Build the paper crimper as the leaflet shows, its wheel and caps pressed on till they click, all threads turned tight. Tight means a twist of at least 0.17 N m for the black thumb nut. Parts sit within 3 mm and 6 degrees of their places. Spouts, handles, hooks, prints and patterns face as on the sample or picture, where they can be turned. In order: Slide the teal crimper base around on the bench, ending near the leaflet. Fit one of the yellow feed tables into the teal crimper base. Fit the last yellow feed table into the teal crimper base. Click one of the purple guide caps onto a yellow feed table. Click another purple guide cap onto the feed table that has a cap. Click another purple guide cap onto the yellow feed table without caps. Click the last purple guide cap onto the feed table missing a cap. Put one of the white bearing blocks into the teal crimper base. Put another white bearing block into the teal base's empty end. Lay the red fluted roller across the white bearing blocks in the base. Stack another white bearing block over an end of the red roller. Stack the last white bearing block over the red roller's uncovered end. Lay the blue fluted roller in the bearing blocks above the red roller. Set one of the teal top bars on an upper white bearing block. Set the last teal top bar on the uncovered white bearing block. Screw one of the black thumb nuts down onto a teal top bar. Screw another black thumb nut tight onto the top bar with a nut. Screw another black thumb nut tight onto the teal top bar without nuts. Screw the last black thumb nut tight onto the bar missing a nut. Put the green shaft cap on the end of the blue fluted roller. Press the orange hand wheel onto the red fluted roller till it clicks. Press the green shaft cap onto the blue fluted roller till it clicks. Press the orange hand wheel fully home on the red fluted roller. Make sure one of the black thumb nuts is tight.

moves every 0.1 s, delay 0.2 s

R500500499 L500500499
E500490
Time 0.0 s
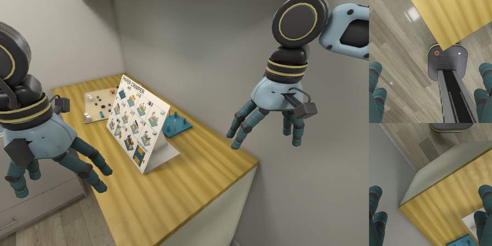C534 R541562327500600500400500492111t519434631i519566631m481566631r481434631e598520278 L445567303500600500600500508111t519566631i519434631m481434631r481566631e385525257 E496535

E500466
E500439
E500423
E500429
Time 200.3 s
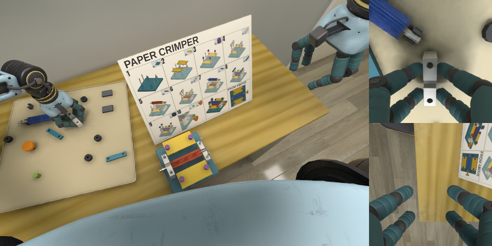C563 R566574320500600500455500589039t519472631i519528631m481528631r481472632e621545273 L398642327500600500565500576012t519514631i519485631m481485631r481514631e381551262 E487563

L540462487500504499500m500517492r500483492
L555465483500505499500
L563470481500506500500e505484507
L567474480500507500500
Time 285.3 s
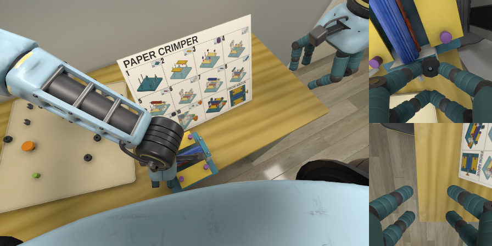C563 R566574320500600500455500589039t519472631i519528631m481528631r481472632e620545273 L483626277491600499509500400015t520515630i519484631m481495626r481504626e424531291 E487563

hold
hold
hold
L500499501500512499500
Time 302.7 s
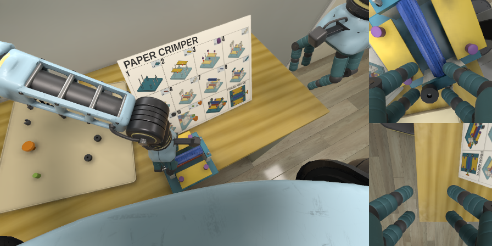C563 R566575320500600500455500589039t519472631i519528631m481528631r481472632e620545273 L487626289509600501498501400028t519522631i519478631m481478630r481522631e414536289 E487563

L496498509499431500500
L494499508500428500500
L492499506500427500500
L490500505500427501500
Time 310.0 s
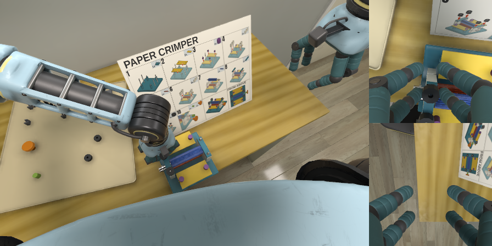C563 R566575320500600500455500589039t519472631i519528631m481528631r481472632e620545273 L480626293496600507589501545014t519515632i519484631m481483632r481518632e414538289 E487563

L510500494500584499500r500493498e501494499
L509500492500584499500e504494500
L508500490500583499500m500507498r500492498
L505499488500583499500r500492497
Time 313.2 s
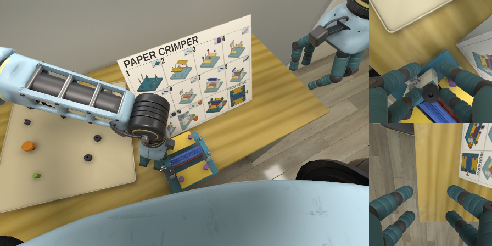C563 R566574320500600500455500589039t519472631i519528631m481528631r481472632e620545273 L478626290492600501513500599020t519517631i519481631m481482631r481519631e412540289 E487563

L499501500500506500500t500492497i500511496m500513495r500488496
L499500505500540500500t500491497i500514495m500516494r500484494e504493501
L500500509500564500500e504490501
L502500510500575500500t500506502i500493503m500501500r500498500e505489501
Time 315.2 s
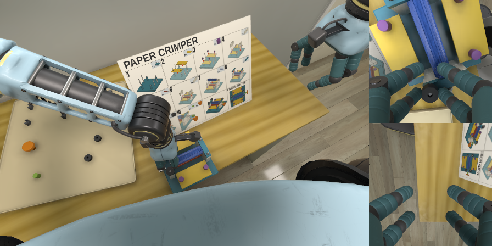C563 R566575320500600500455500589039t519472631i519528631m481528631r481472632e620545273 L487626289508600500504500400014t519515631i519485631m481482632r481517632e415535289 E487563

Lr500492497
hold
Lt500507501i500493500m500501498r500498498
L499499499500498500500m500500498r500500498
L499499500500493500500t500506500m500499498r500501497
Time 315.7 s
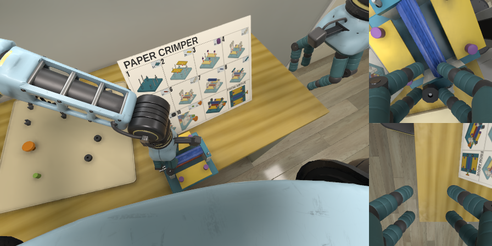C563 R566575320500600500455500589039t519472631i519528631m481528631r481472632e620545273 L487627289509600499496500400014t519515631i519485631m481483631r481517632e415535289 E487563

L499498503501473500500m500499499r500501498
L498498506501451500500m500498499r500502499
L496498508501433501500m500497500r500502500
L494499509500424500500m500497501r500503502e501501500
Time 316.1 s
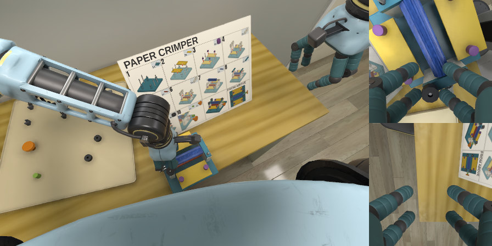C563 R566575320500600500455500589039t519472631i519528631m481528631r481472632e620545273 L487626289509600500504499400028t519522631i519478631m481481630r481519629e415535289 E487563

L492499508500421500500
L490500506500420500500
L489499504501420500500
L488500502501420500500
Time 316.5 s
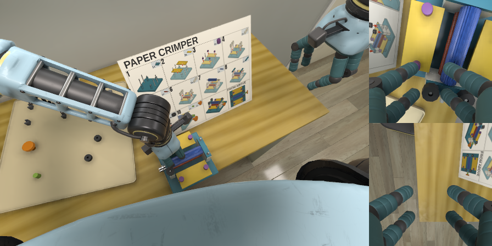C563 R566575320500600500455500589039t519472631i519528631m481528631r481472632e620545273 L486626292506600505571500429029t519523631i519478631m481478630r481522630e415535289 E487563

L488500499501420500500e499504500
L487500496500420500500e500504500
L488500494500420501500
L490499492500420501500
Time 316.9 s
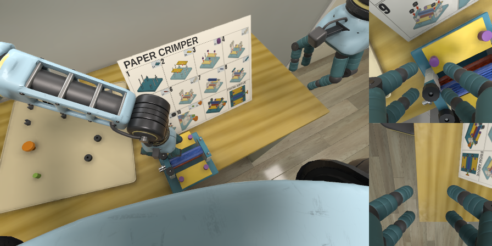C563 R566575320500600500455500589039t519472631i519528631m481528631r481472632e620545273 L482626294500600508600500507029t519523631i519478631m481478631r481522631e414537289 E487563

L491500490500420501500
L494500489501420500500t500495500i500505500m500504500r500495500
L496500488501419500500e498507500
L498501488500423500500i500505500m500504500r500495500
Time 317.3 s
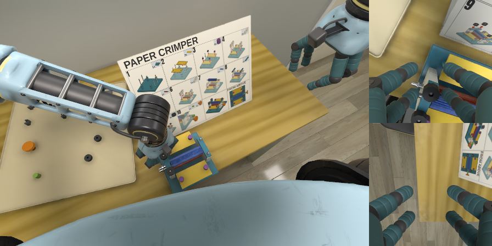C563 R566575320500600500455500589039t519472631i519528631m481528631r481472632e620545273 L479626292493600505561500579029t519523631i519478631m481478631r481522631e413539289 E487563

L499501490500441500500t500496500i500504500m500504500r500496500
L499501494500467501500t500499500i500503499m500502500r500497499
L499500500500506501500t500496498i500507497m500507498r500492497
L499500504500539500500t500493497i500512495m500512496r500486495
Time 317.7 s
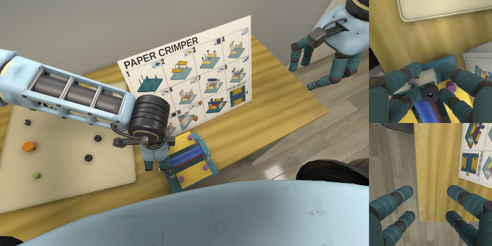C563 R566575320500600500455500589039t519472631i519528631m481528631r481472632e620545273 L478626289492600499492500600019t519518631i519482631m481481631r481518631e412541289 E487563

L500500508500563500500t500492496i500514494m500515494r500484493
L501500509500574500500t500494498i500510496
L503500509500578500500t500498499i500505498r500485494e504490500
L506499508500579500500i500502499e504490500
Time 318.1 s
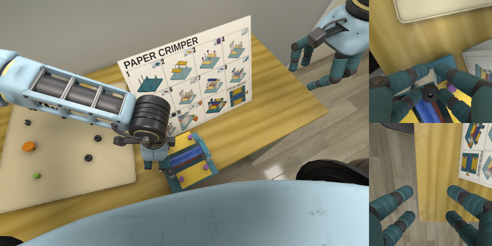C563 R566575320500600500455500589039t519472631i519528631m481528631r481472632e620545273 L478627289492600500506500600001t519511628i519493627m481483630r481517631e413541289 E487563

L508499507500580500500t500505502i500493503m500504499r500494498e504491500
L509499505500580500500t500506503i500491504m500501500r500497499e504492500
L510499503500580500500t500504501i500494502m500504498r500494498e503493500
L511500500500580499500t500497499i500503499m500511496r500487496e503494500
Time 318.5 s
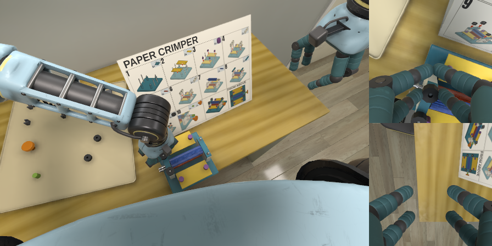C563 R566574320500600500455500589039t519472631i519528631m481528631r481472632e620545273 L479626292494600506570500571000t519510628i519496626m481483630r481517631e414538289 E487563

L511500497500580499500t500493497i500509496m500514494r500484494
L510499495500580499500t500494498m500514495
L509499493500580500500t500497499
L507499491500580500500t500499500i500502499
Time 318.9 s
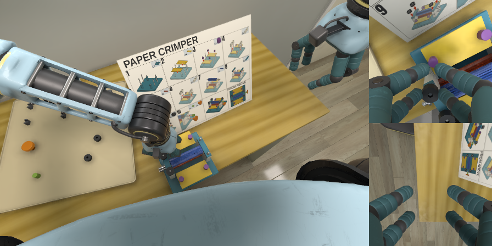C563 R566574320500600500455500589039t519472631i519528631m481528631r481472632e620545273 L483626293501600508599500483002t519511628i519493628m481483630r481516631e415536289 E487563

L506499489500580500500t500507504i500489505m500501501r500499501
L503499488500577499500
L501499491500557499500t500505502m500502501r500498500e500497499
L500500494500534499500m500504500
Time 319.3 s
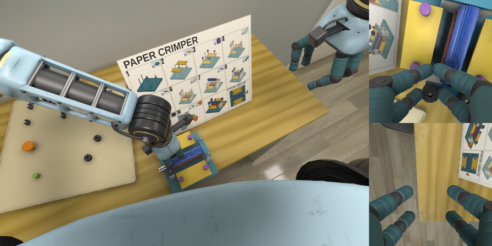C563 R566575320500600500455500589039t519472631i519528631m481528631r481472632e620545273 L486626291506600504552500415000t519510629i519494627m481483630r481517631e415535289 E487563

Lr500497499
Li500499500r500496499
Lm500505499
Lr500495499
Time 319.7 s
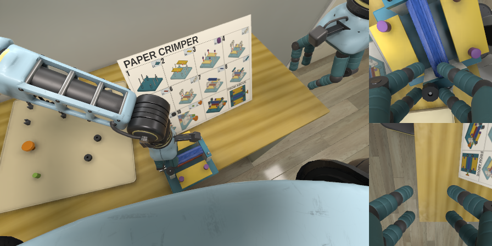C563 R566574320500600500455500589039t519472631i519528631m481528631r481472632e620545273 L487626289508600501507500400014t519515631i519485631m481482632r481518632e415534289 E487563

Lt500506500i500494500m500499499r500501499
L500500499500498500500t500507501i500493500m500497499r500503499
L500500500500493500500t500506500m500496499r500504498
L499499503500474500500m500496499r500504499
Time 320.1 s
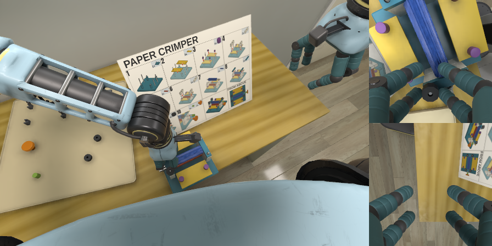C563 R566574320500600500455500589039t519472631i519528631m481528631r481472632e620545273 L487626289508600500505500400020t519518631i519482631m481482632r481518632e415534289 E487563

L497498506500454500500m500497500r500503500
L495498508500437500500
L493499508500429500500
L492499507500426500500e500501500
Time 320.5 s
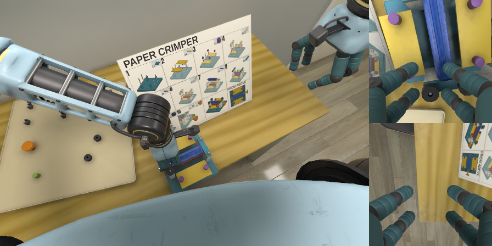C563 R566574320500600500455500589039t519472631i519528631m481528631r481472632e620545273 L487626291508600502533500406028t519522631i519478631m481478631r481522631e415534289 E487563

L491499505501425500500
L490499504501425500500
L489500501501425500500
L488500499501424500500
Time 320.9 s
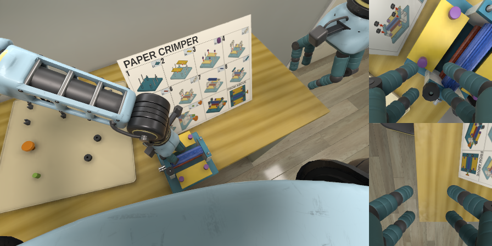C563 R566574320500600500455500589039t519472631i519528631m481528631r481472632e620545273 L484625293504600507590500456028t519522631i519478631m481478631r481523631e415535289 E487563

L488500497500424501500e500504501
L489500495500424501500
L490500493500425501500t500496500i500505500m500505500r500496500
L491500491501425500500
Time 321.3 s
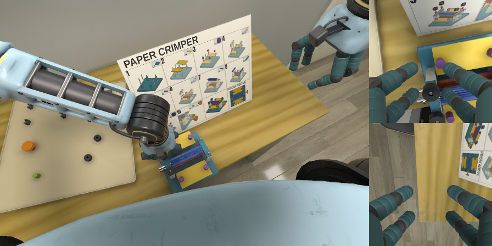C563 R566574320500600500455500589039t519472631i519528631m481528631r481472632e620545273 L481626293498600508597500525028t519522631i519478631m481478631r481523631e414536289 E487563

L493500490501428500500t500496500i500505500m500505500r500496500
L495501492500445500500t500496500i500504500m500504500r500496500
L497501495500469500500t500499500i500504499m500503499r500497499
L500501500500506500500t500496498i500508497m500508497r500492497e504497501
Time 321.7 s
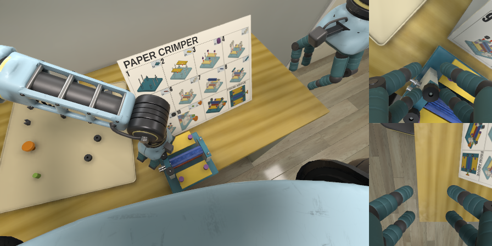C563 R566575320500600500455500589039t519472631i519528631m481528631r481472632e620545273 L478626291493600504542500591019t519518631i519482631m481482631r481519631e413539289 E487563

L502500504500539500500t500493497i500513495m500514495r500486495
L505500507500562500500t500492497i500513494m500516494r500484494
L507500507500574500500i500509496
L509500506500578500500t500498499i500504498
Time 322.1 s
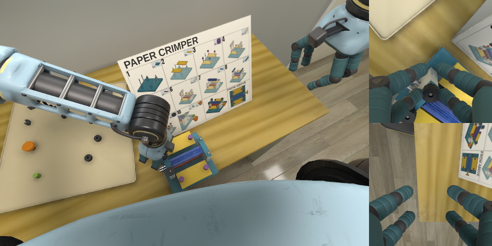C563 R566575320500600500455500589039t519472631i519528631m481528631r481472632e620545273 L478626291493600504547500588004t519512629i519492628m481484631r481518630e413539289 E487563

L510499504500579500500
L511499501500579500500t500505502i500493503m500506498r500495498
L511499499500579499500t500506503i500491504m500503499r500497500e503493499
L511500496500580499500t500504502i500494503m500506498r500495499e501493499
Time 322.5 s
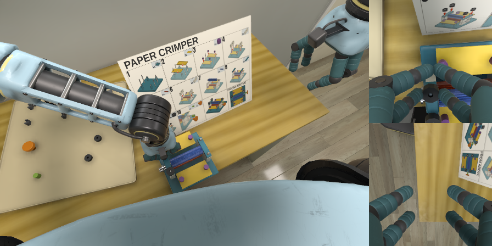C563 R566575320500600500455500589039t519472631i519528631m481528631r481472632e620545273 L481627293497600507596501526000t519510628i519496626m481484631r481517630e415537289 E487563

L510500494500580499500t500497499i500503499m500512496r500488496e501494499
L509499492500580499500t500494497i500509496m500516494r500485494e502496500
L507499491500580499500e502497500
L505499489500579499500
